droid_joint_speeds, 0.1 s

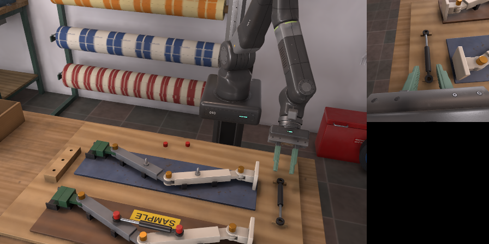R joints -26 40 94 99 -21 101, 593 182 78, 72 -4 -69, -5 -100 1, 34. Torso joints 505. Base. Camera 1377 16 717, -82 -14 -55, -19 98 3

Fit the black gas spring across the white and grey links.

[-0.01, 0.00, -0.01, 0.03, -0.01, -0.03, 0.69, -0.001, 0.000, 0.000, 0.00]
